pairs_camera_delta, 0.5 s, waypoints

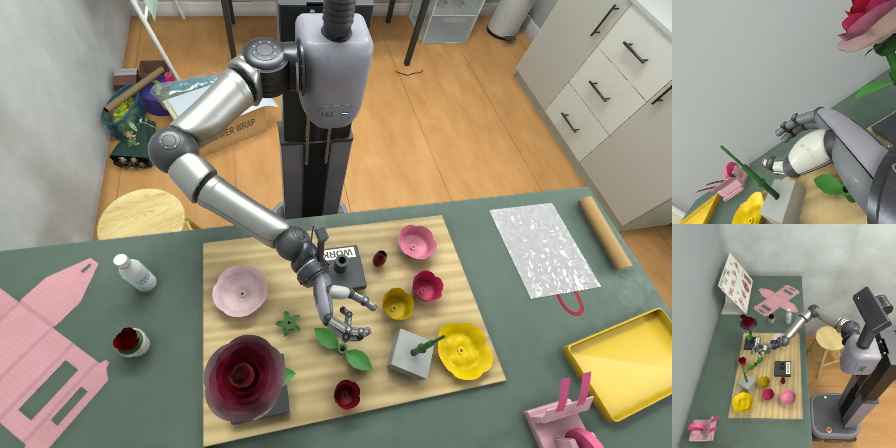R 55 166 596, 95 32 -5, -30 82 -49, 31, tips 13 18 105, 20 61 106, 5 61 105, -9 34 55. Base. Camera 1713, 10 -49 -86

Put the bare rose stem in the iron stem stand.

position x=+52 y=+60 z=+52 rotation rx=-0.1 ry=-0.9 rz=-3.4 grip=+1 thumb thumb_x=+0 thumb_y=+0 thumb_z=+0 index index_x=+0 index_y=+0 index_z=+0 middle middle_x=+0 middle_y=-1 middle_z=+0 ring ring_x=+0 ring_y=+0 ring_z=+0
